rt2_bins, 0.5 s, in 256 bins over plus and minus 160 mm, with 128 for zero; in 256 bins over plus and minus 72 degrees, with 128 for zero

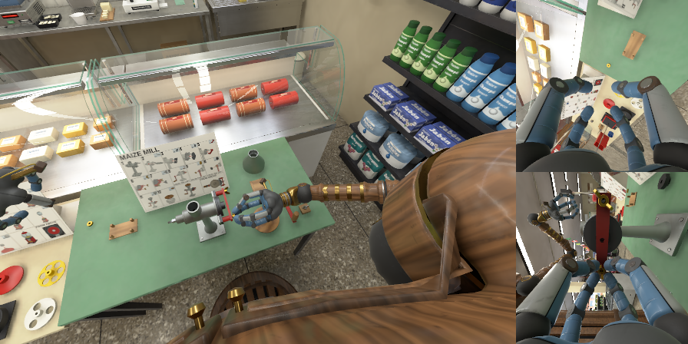R 399 -48 189, 0 100 0, -69 0 -73, 18, tips 0 -19 179, 19 0 179, -1 19 178, -19 0 179. L 564 518 384, 37 21 -91, -35 -87 -34, 56, tips 0 38 179, 38 0 179, 0 -38 179, -38 0 179. Base. Camera 102 -23 901, 53 -19 -82, -34 -94 0

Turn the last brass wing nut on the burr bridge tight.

0 128 114 128 128 91 128 233 128 129 128 128 128 128 129 129 128 128 128 128 128 128 128 128 128 128 182 128 128 128 128 128 128 128 128 128 128 128 128 128 128 128
